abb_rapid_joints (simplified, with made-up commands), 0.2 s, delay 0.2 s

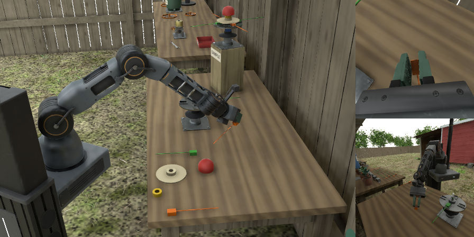R joints 46 54 79 -80 -18 -123, 575 -454 100, 73 -32 -60, -32 -94 11, 17. Torso joints 514. Base. Camera -745 -894 848, 77 42 -48, 45 -89 -4
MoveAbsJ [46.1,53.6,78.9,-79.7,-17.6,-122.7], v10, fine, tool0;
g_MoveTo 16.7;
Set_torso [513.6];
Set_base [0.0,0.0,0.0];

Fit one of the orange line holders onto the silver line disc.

MoveAbsJ [43.9,46.1,81.7,-109.8,-36.9,-107.9], v800, fine, tool0;
g_MoveTo 0.0;
